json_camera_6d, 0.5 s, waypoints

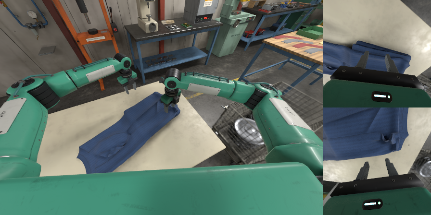R 49 2 641, 0 62 78, 70 -55 44, 50. L -210 -120 745, 0 62 78, 70 -56 44, 50. Base. Head -3 52. Camera 1468, 0 -62 -79
{"right": {"position": [0.049, 0.002, 0.641], "rotation": [-0.709, -0.555, 0.435, 0.705, -0.555, 0.442], "gripper": 0.050}, "left": {"position": [-0.210, -0.120, 0.745], "rotation": [-0.713, -0.549, 0.435, 0.701, -0.560, 0.442], "gripper": 0.050}, "base": [0.000, 0.000, 0.000], "head": [-0.051, 0.900]}

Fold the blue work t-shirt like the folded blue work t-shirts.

{"right": {"position": [0.043, 0.003, 0.639], "rotation": [-0.710, -0.553, 0.436, 0.704, -0.559, 0.438], "gripper": 0.050}, "left": {"position": [-0.215, -0.119, 0.744], "rotation": [-0.713, -0.547, 0.437, 0.701, -0.564, 0.437], "gripper": 0.050}, "base": [-0.081, 0.095, 0.205], "head": [-0.052, 0.899]}
